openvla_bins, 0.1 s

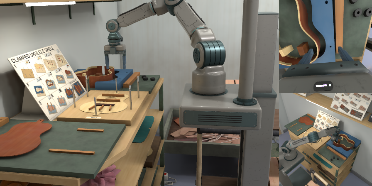R -130 -146 1742, 4 96 28, 97 3 -24, 86. Base. Camera 1346, -4 -96 -28

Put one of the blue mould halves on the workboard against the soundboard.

131 125 146 128 126 128 199 128 128 128
